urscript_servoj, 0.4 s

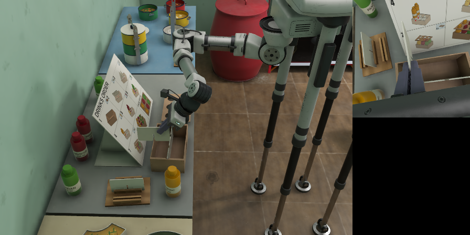R joints 21 90 -89 121 -128 100 102, 705 249 170, 63 -6 -77, -11 -99 -1, 2. Torso joints 635. Base. Camera 688 1226 1065, -3 -76 -65, -100 7 -3
servoj([0.3718, 1.5721, -1.5535, 2.1069, -2.2355, 1.7466, 1.7794])
rq_move(250)
set_torso([0.635])
set_base([0.000, 0.000, 0.0000])

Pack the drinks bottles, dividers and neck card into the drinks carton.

servoj([0.4899, 1.6579, -1.6523, 2.3385, -2.1862, 1.7331, 1.9866])
rq_move(255)
set_torso([0.637])
